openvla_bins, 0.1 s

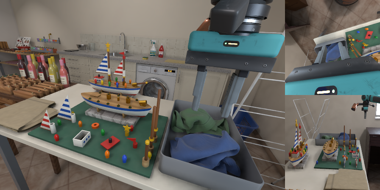R 123 20 246, -6 92 39, -92 -20 33, 38. Base. Camera 443, 5 -92 -40

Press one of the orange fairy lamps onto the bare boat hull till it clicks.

113 134 139 128 128 128 64 128 128 128
